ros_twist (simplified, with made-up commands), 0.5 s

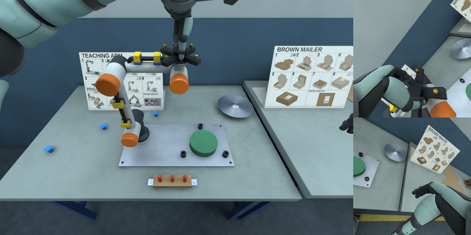R 337 -348 327, -28 19 -94, 78 -53 -34, 81, tips 13 -10 103, 18 89 104, 3 90 105. L 533 -8 411, 1 6 -100, -100 -2 -2, 33, tips 16 -16 104, 16 -60 105, 3 -62 105. Base. Head 0 36. Camera 171 0 554, 69 0 -72, 0 -100 0

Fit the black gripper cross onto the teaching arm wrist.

right_twist: {linear: {x: 0.000, y: 0.000, z: 0.000}, angular: {x: 0.00, y: 0.00, z: 0.00}}
right_gripper: {position: 0.081}
right_thumb: {thumb_x: 0.000, thumb_y: 0.000, thumb_z: 0.000}
right_index: {index_x: 0.000, index_y: 0.000, index_z: 0.000}
right_middle: {middle_x: 0.000, middle_y: 0.000, middle_z: 0.000}
left_twist: {linear: {x: 0.000, y: -0.001, z: 0.002}, angular: {x: 0.00, y: 0.00, z: -0.25}}
left_gripper: {position: 0.036}
left_thumb: {thumb_x: 0.000, thumb_y: 0.057, thumb_z: 0.018}
left_index: {index_x: -0.002, index_y: -0.036, index_z: 0.009}
left_middle: {middle_x: 0.001, middle_y: -0.020, middle_z: 0.005}
cmd_vel: {linear: {x: 0.000, y: 0.000}, angular: {z: 0.000}}
head: {pan: 0.00, tilt: 0.00}
